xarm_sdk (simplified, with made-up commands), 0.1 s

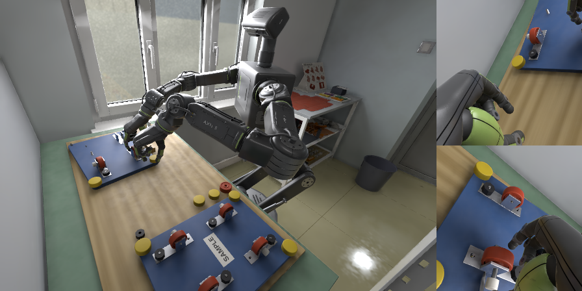R 581 87 78, 1 0 -100, 88 47 1, 41, tips 15 8 124, 15 84 125, 6 44 73, -10 40 65, -21 39 59. L 476 333 176, 0 0 -100, -99 16 0, 14, tips 15 -26 124, 15 -67 125, 6 -43 74, -9 -40 66, -21 -39 59. Base. Camera 364 882 565, -16 -84 -52, -99 14 8
right.set_servo_cartesian([581.0, 87.0, 78.0, 179.7, 0.2, 117.8])
right.set_gripper_position(360)
right.move_thumb(14.8, 8.3, 124.3)
right.move_index(15.2, 84.4, 125.2)
right.move_middle(6.1, 43.6, 73.2)
right.move_ring(-10.1, 40.1, 65.4)
right.move_little(-21.4, 39.3, 58.7)
left.set_servo_cartesian([476.4, 332.5, 175.9, -179.9, -0.1, -99.5])
left.set_gripper_position(124)
left.move_thumb(14.6, -26.5, 124.1)
left.move_index(14.9, -67.4, 125.2)
left.move_middle(6.4, -43.4, 74.3)
left.move_ring(-9.5, -40.2, 65.5)
left.move_little(-21.1, -39.1, 59.2)
base.move(0.0, 0.0, 0.0)

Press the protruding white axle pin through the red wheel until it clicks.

right.set_servo_cartesian([581.4, 87.2, 64.7, 179.7, 0.1, 117.6])
right.set_gripper_position(403)
right.move_thumb(14.8, 5.0, 124.3)
right.move_index(15.2, 88.4, 125.1)
right.move_middle(6.1, 43.4, 74.8)
right.move_ring(-10.1, 40.1, 66.7)
right.move_little(-21.2, 39.3, 58.9)
left.set_servo_cartesian([476.6, 332.5, 175.8, -179.9, -0.1, -99.5])
left.set_gripper_position(126)
left.move_thumb(13.9, -26.2, 124.0)
left.move_index(14.4, -67.6, 124.9)
left.move_middle(6.4, -43.5, 74.5)
left.move_ring(-9.5, -40.2, 65.6)
left.move_little(-21.4, -39.1, 60.1)
